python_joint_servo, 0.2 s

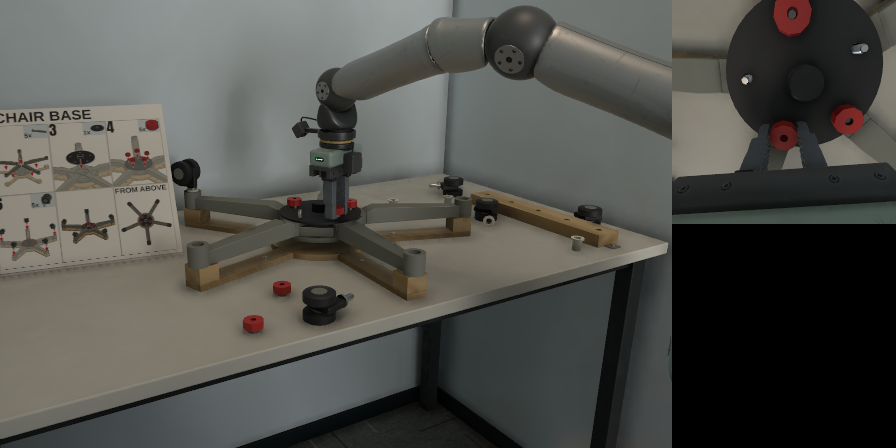R joints -12 64 -29 51 28 70 166, 739 2 84, 0 0 -100, 3 -100 0, 29. Torso joints 460. Camera 75 974 427, 54 -79 -30, -82 -57 1
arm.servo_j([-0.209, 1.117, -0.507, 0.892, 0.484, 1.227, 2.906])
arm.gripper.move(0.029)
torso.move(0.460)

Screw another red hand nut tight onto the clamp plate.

arm.servo_j([-0.210, 1.118, -0.505, 0.892, 0.483, 1.225, 2.898])
arm.gripper.move(0.044)
